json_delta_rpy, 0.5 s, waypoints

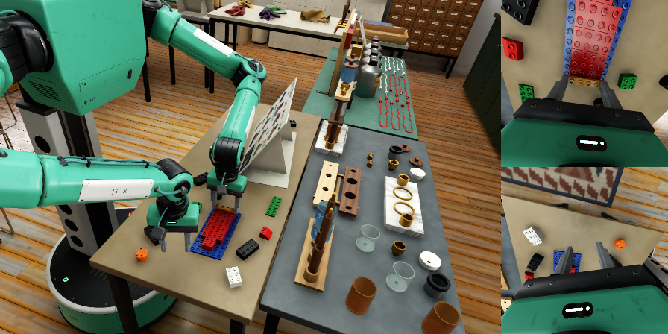R 497 -249 833, 0 -1 -100, -89 -45 1, 45. L 514 -2 765, 0 0 -100, -99 -11 0, 63. Base. Camera 824 -684 1475, -27 76 -59, 92 38 8

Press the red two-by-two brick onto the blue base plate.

{"right": {"position": {"x": -0.1, "y": 0.1, "z": 0.1}}, "left": {"position": {"x": -0.6, "y": 2.4, "z": -4.8}, "grip": 0.48}, "base": {"forward": 0.0, "left": -0.1, "turn_left": 0.0}}
